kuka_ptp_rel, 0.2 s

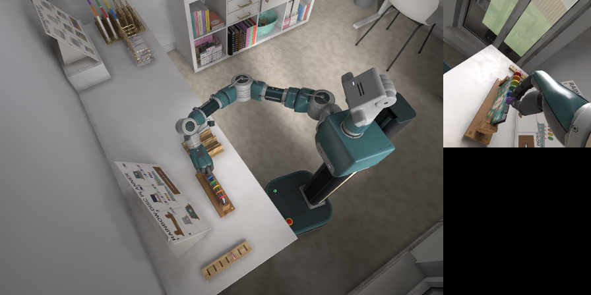R joints 78 45 -73 75 126 -80 -77, 566 -127 934, 0 20 -98, -21 96 20, 0, tips 15 39 124, 23 53 126, 6 54 125, -10 43 56, -22 42 51. Torso joints 627. Base. Camera 633 310 1990, -13 -44 -89, -95 32 -1

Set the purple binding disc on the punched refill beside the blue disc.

PTP_REL {A1 0.50, A2 -1.64, A3 -0.77, A4 -2.20, A5 -0.40, A6 -2.14, A7 0.83}
GRIP(0.1)
